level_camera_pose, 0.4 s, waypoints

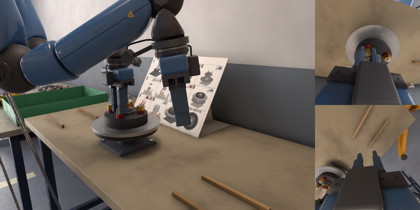R 47 153 470, 16 99 0, -6 1 -100, 31. L -118 204 713, 0 100 0, -69 0 72, 20. Base. Camera 341, -1 26 96, 100 2 0
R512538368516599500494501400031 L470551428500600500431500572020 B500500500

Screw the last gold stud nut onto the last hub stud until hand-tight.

L471551428500600500507500600000
